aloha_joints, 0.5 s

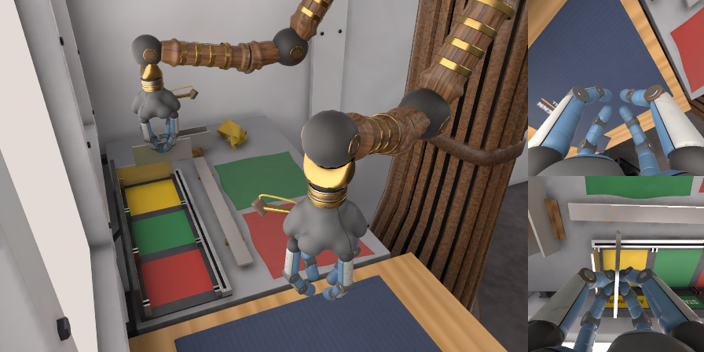R joints 22 25 -16 78 6 -102 -42, 709 -358 157, 0 -1 -100, 80 61 -1, 5, tips 0 -11 179, 13 2 179, 2 13 178, -11 -1 177. L joints -19 22 41 95 -15 -111 65, 645 364 209, 0 0 -100, 0 -100 0, 28, tips 0 24 179, 23 0 179, 0 -23 178, -23 0 178. Torso joints 605. Base. Camera 992 818 794, -39 -74 -54, -88 48 -2
[-0.331, 0.385, 0.712, 1.663, -0.268, -1.945, 1.126, 0.14, 0.000, 0.024, 0.179, 0.023, 0.000, 0.179, 0.000, -0.023, 0.178, -0.023, 0.000, 0.178, 0.377, 0.439, -0.288, 1.364, 0.113, -1.784, -0.742, 0.03, 0.000, -0.011, 0.179, 0.013, 0.002, 0.179, 0.002, 0.013, 0.178, -0.011, -0.001, 0.177, 0.605, 0.000, 0.000, 0.000]

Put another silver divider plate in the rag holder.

[-0.331, 0.384, 0.712, 1.665, -0.267, -1.946, 1.126, 0.14, 0.000, 0.025, 0.178, 0.023, 0.000, 0.179, 0.000, -0.023, 0.179, -0.023, 0.000, 0.179, 0.210, 0.546, -0.302, 1.157, 0.149, -1.676, -0.585, 0.00, 0.001, 0.009, 0.166, -0.016, -0.008, 0.158, -0.003, -0.014, 0.160, 0.012, 0.006, 0.161, 0.605, 0.000, 0.000, 0.000]
